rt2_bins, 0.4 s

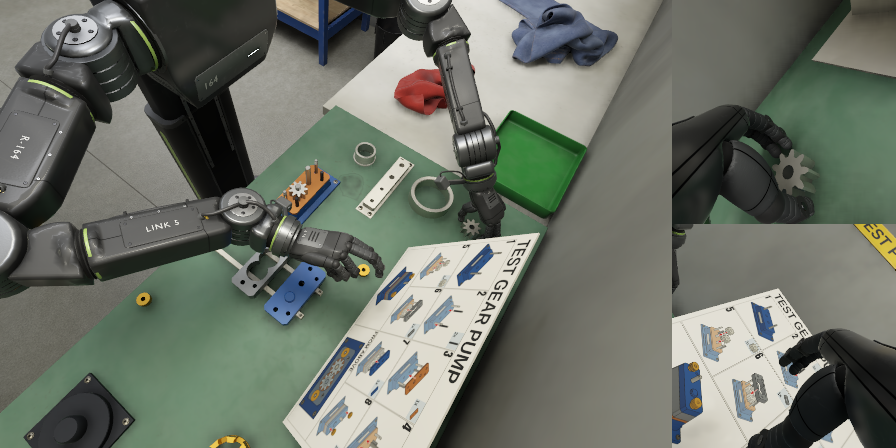R 559 -184 166, 69 4 -72, 65 41 64, 68, tips 12 -1 104, 20 80 106, 5 80 105, -8 34 56, -18 33 49. L 687 114 19, 0 1 -100, -97 26 0, 48, tips 12 -9 104, 20 -70 105, 5 -70 105, -8 -34 55, -18 -33 50. Base. Camera 627 -370 690, -25 40 -88, 80 59 4

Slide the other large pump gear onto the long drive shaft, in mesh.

0 128 128 128 128 128 128 39 128 128 128 128 128 128 128 128 128 128 128 128 128 128 128 128 128 128 128 128 128 139 128 123 128 128 132 128 128 132 128 128 128 128 128 128 128 128 128 128
